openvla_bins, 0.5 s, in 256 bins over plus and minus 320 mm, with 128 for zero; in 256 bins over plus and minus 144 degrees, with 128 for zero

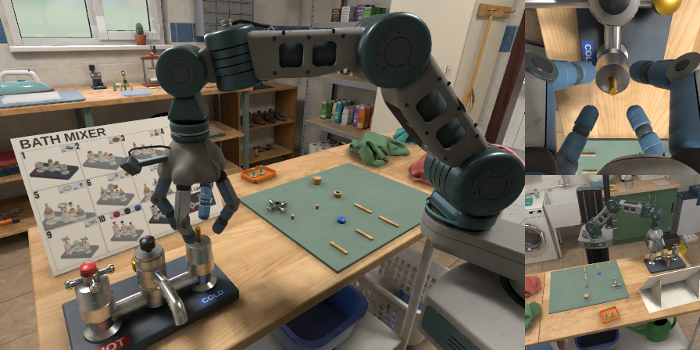R -117 86 571, -2 91 41, 14 -41 90, 54, tips 0 -36 157, 37 0 157, 0 37 157, -37 0 157. Base. Camera 478, 2 -91 -41

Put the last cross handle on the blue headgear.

144 113 154 128 128 128 90 128 128 128 128 128 128 128 128 128 127 128 128 128 128 128
